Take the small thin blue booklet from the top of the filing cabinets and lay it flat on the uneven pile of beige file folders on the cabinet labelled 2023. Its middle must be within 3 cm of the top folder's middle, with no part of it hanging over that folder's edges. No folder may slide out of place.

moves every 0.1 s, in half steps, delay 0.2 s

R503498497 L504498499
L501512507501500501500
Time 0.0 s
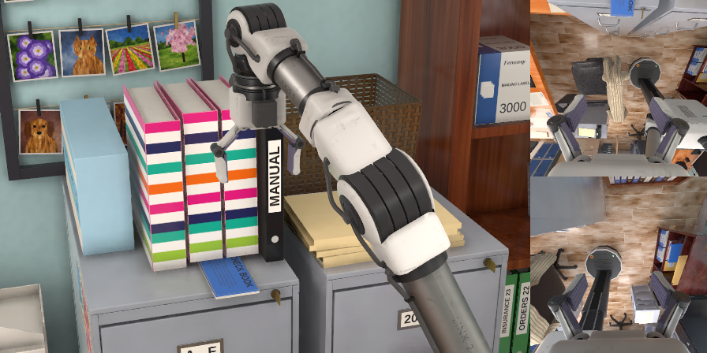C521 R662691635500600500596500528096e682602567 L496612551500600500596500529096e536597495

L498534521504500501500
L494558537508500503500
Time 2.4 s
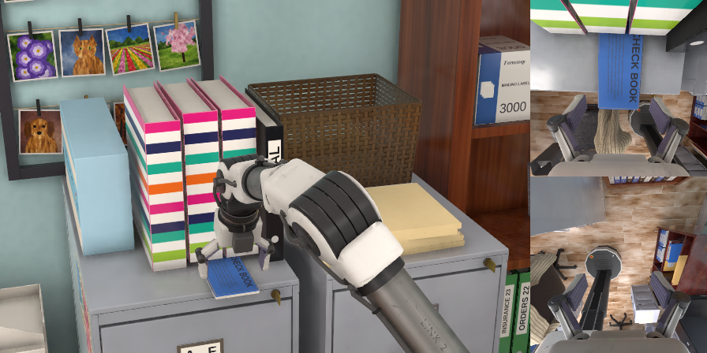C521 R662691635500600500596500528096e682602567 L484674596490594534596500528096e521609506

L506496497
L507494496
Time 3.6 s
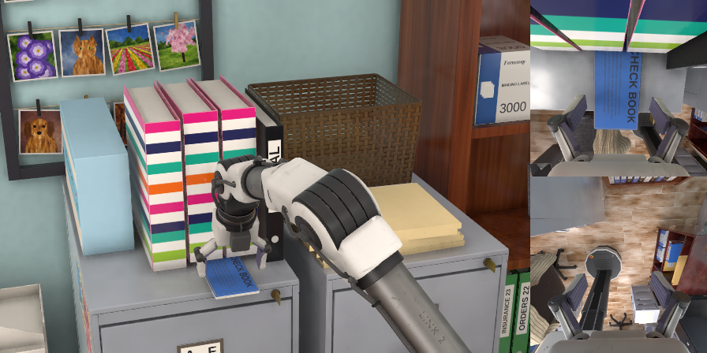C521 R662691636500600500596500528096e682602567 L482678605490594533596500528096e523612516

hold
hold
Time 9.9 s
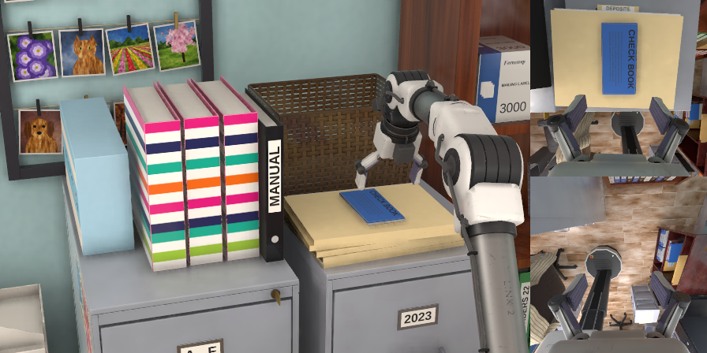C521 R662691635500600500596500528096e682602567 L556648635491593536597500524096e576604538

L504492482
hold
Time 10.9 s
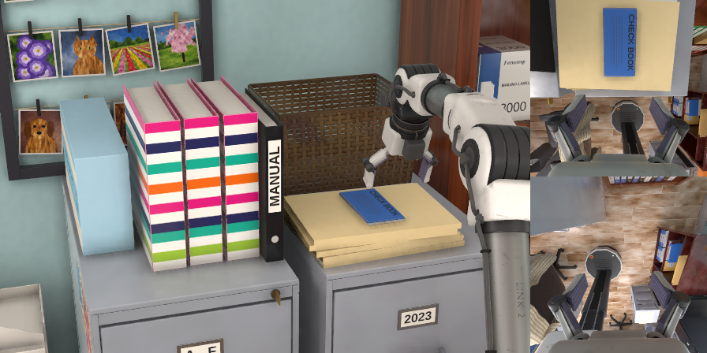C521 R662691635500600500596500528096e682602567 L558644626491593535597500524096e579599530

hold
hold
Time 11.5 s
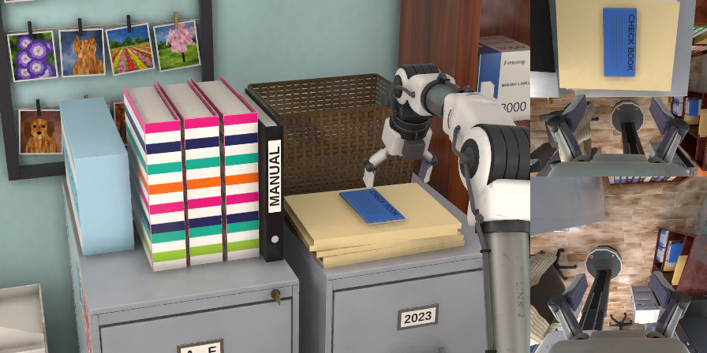C521 R662691635500600500596500528096e682602567 L558644627491593535597500524096e579599530

hold
hold
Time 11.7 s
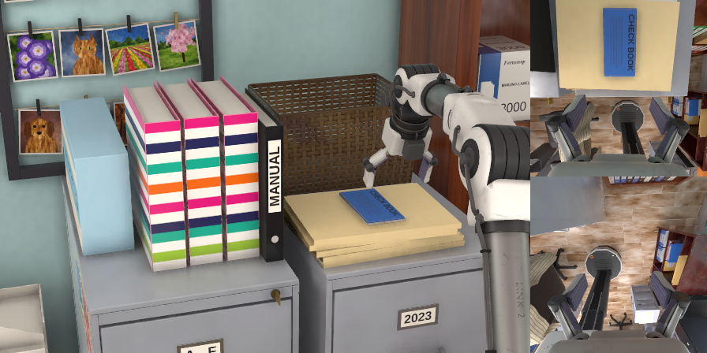C521 R662691635500600500596500528096e682602567 L558644626491593535597500524096e579599530

done
